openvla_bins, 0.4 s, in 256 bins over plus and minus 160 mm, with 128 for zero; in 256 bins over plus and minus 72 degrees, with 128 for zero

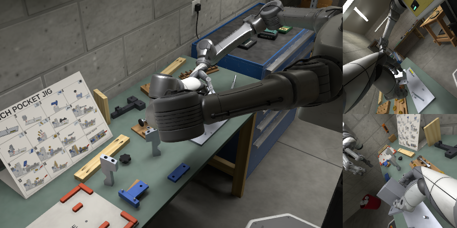R 138 -79 1475, 41 82 -40, -90 43 -5, 35, tips 14 25 134, 25 76 135, 8 75 135, -11 46 60. L 91 -39 1295, 15 53 84, -70 65 -29, 54, tips 13 -16 134, 26 -86 135, 6 -86 135, -11 -43 72. Base. Camera 1806, 0 -81 -59

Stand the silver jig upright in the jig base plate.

128 128 128 128 128 128 47 128 128 128 128 128 128 128 128 128 128 128 128 150 89 179 145 143 147 132 128 128 128 128 128 128 128 128 128 128 128 128 128 128 128
